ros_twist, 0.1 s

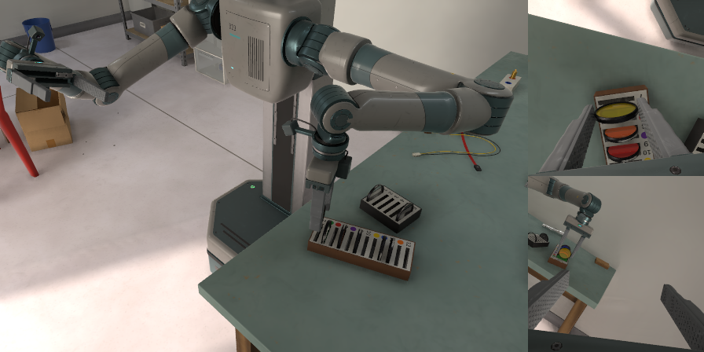R 656 11 281, -13 99 -7, 91 14 40, 128. L 401 511 83, 0 0 -100, -93 -37 0, 59. Camera 949 868 691, -57 -55 -62, -70 72 1

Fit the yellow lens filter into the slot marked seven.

right_twist: {linear: {x: 0.000, y: 0.000, z: 0.000}, angular: {x: 0.00, y: 0.00, z: 0.00}}
right_gripper: {position: 0.128}
left_twist: {linear: {x: -0.002, y: -0.003, z: -0.016}, angular: {x: 0.00, y: 0.00, z: 0.00}}
left_gripper: {position: 0.049}
